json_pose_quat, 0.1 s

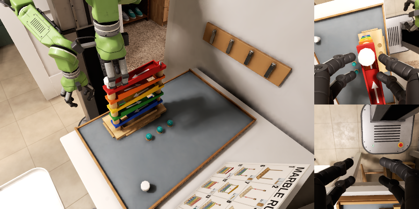R 134 -186 811, -9 0 -100, 0 100 0, 44, tips 18 -30 146, 18 30 147, -18 30 146, -18 -30 147. L 343 -113 1048, 0 0 -100, -97 23 0, 38, tips 18 27 146, 18 -27 147, -18 -27 146, -18 27 146. Base. Camera 751 -303 1446, -48 44 -76, 62 78 6
{"right": {"position": [0.134, -0.186, 0.811], "rotation": [0.044, -0.002, -0.999, -0.002], "gripper": 0.044, "thumb": [0.018, -0.030, 0.146], "index": [0.018, 0.030, 0.147], "middle": [-0.018, 0.030, 0.146], "ring": [-0.018, -0.030, 0.147]}, "left": {"position": [0.343, -0.113, 1.048], "rotation": [0.001, 0.619, -0.786, 0.001], "gripper": 0.038, "thumb": [0.018, 0.027, 0.146], "index": [0.018, -0.027, 0.147], "middle": [-0.018, -0.027, 0.146], "ring": [-0.018, 0.027, 0.146]}, "base": [0.000, 0.000, 0.000]}

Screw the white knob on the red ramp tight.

{"right": {"rotation": [0.044, -0.002, -0.999, -0.001], "middle": [-0.018, 0.029, 0.146]}, "left": {"position": [0.334, -0.113, 1.048], "rotation": [0.002, 0.796, -0.605, -0.001]}}
